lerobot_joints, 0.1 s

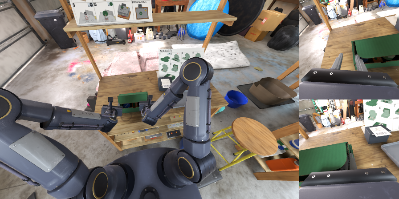R joints -11 46 17 131 -139 74 150, 497 -87 987, 91 -9 -41, -13 -99 -7, 2. L joints 0 28 20 138 -142 54 121, 476 135 1013, 86 0 -51, -15 -96 -25, 40. Torso joints 554. Base. Head -12 52. Camera 47 -15 1561, 61 -12 -79, -20 -98 0
{"right_j1.pos": -11.3, "right_j2.pos": 46.2, "right_j3.pos": 17.2, "right_j4.pos": 131.1, "right_j5.pos": -139.0, "right_j6.pos": 73.9, "right_j7.pos": 150.2, "right_grip.pos": 2, "left_j1.pos": -0.1, "left_j2.pos": 28.4, "left_j3.pos": 19.6, "left_j4.pos": 138.1, "left_j5.pos": -141.9, "left_j6.pos": 53.8, "left_j7.pos": 121.2, "left_grip.pos": 36, "t1.pos": 554.0, "forward.pos": 0.0, "left.pos": 0.0, "turn_left.pos": 0.0, "pan.pos": -11.6, "tilt.pos": 51.7}

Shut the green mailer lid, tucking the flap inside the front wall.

{"right_j1.pos": -11.4, "right_j2.pos": 46.4, "right_j3.pos": 17.2, "right_j4.pos": 131.1, "right_j5.pos": -139.2, "right_j6.pos": 74.5, "right_j7.pos": 150.4, "right_grip.pos": 0, "left_j1.pos": -3.6, "left_j2.pos": 24.7, "left_j3.pos": 16.9, "left_j4.pos": 136.1, "left_j5.pos": -132.4, "left_j6.pos": 48.6, "left_j7.pos": 106.5, "left_grip.pos": 36, "t1.pos": 554.0, "forward.pos": 0.0, "left.pos": 0.0, "turn_left.pos": 0.0, "pan.pos": -11.5, "tilt.pos": 51.7}
